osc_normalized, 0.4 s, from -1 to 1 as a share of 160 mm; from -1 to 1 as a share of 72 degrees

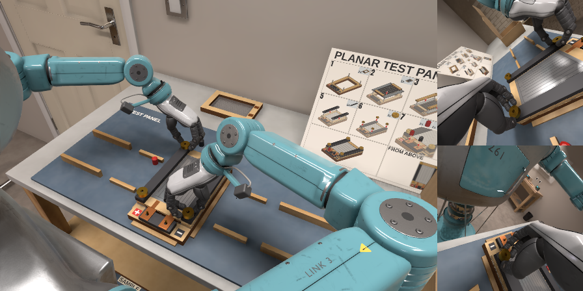R 388 -69 67, 0 0 -100, -47 88 0, 17, tips 12 31 123, 25 67 125, 5 60 123. L 567 54 68, 0 0 -100, -24 97 0, 17, tips 5 -32 122, 24 -66 125, 6 -62 124. Base. Camera 64 -313 614, 66 35 -67, 47 -88 0

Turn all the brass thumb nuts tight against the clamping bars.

[0.000, 0.000, 0.000, 0.000, 0.000, 0.000, 0.33, 0.017, -0.054, 0.007, -0.003, 0.019, 0.001, 0.006, 0.053, 0.019, 0.000, 0.000, 0.000, 0.000, 0.000, 0.000, 0.27, 0.072, 0.082, 0.009, 0.000, -0.024, 0.000, 0.007, -0.061, 0.008, 0.000, 0.000, 0.000]
